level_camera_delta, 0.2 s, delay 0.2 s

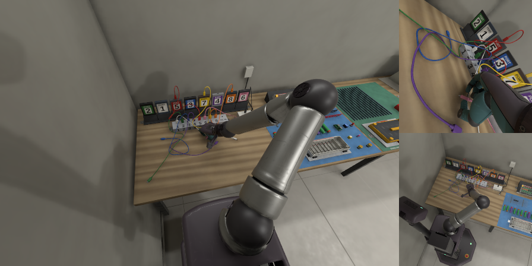R 43 749 545, 5 98 18, -77 -8 64, 10, tips 18 29 106, 18 65 108, 6 43 74, -10 40 66, -22 39 59. Base. Camera 760, 0 79 61, 100 0 0

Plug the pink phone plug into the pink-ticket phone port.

R501504501500500500501t500500500i500500500m500500500r500500500l500500499 B500500500
